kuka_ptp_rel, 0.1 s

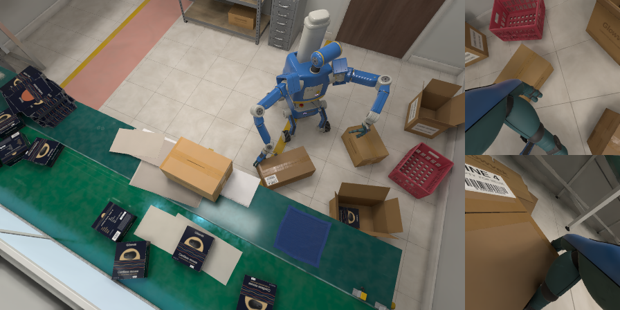R joints 43 77 -88 88 -145 54 -57, 478 -543 125, 0 0 -100, 40 -91 0, 96, tips 15 -12 123, 21 105 124, 4 106 125. L joints 88 67 -80 95 104 -85 123, 570 180 456, -14 -63 -77, -16 -75 64, 96, tips 16 12 123, 21 -106 124, 4 -106 125. Torso joints 26. Base. Camera 1274 -905 2130, -42 6 -90, 24 97 -5

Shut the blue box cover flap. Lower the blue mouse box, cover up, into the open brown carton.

R: PTP_REL {A1 0.66, A2 -1.59, A3 0.31, A4 0.13, A5 0.05, A6 1.91, A7 0.40}
R: SET_index({index_x 0.0, index_y -2.0, index_z 1.0})
